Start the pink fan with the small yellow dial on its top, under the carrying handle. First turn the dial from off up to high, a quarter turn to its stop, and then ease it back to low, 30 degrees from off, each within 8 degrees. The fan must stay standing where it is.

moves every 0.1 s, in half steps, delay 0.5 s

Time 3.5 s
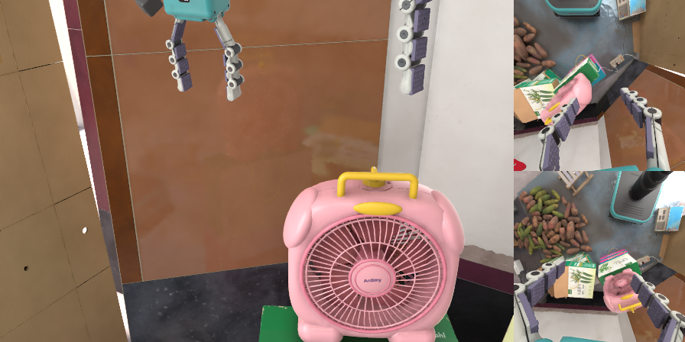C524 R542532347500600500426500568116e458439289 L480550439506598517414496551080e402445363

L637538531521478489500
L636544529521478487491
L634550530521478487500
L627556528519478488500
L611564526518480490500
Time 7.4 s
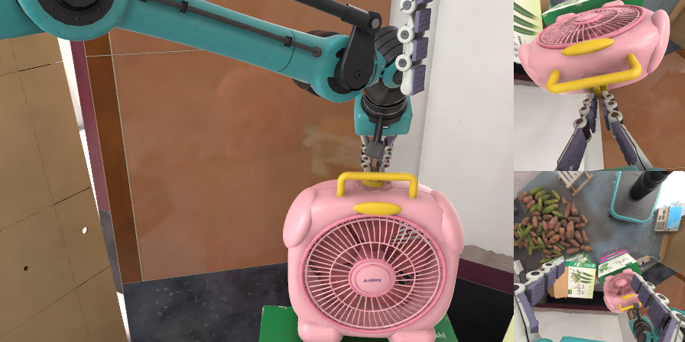C524 R543532347500600500426500568116e458439289 L548591454509585552401504511009e450508375

L496496500500512500500
L496496500500522500500
L496496500500536500500
L496496500500542500500
L496496500500548500500
L496496500500550500500
L497496499500550500500
L497496499500550500500
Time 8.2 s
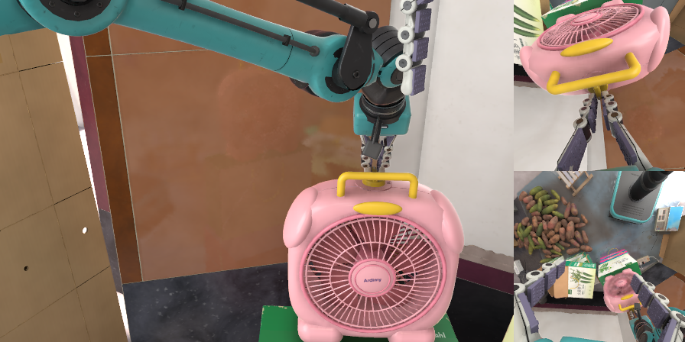C524 R543532347500600500426500568116e458439289 L548591455511585552401504516009e450506375

L497496499501550502500
L497496499501550502500
L496496500501550502500
L496496500500550500500
L495496498502550499500
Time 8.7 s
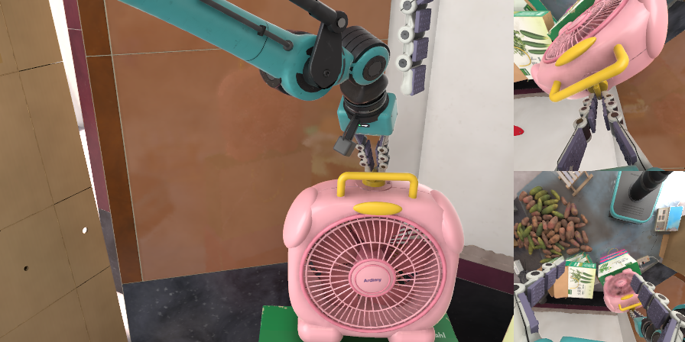C524 R543532347500600500426500568116e458439289 L548591455527585546411503546009e446497377

L496496500503550501500
L497496497503550501500
L496496500503550501500
L496496500503550501500
L496496500503550501500
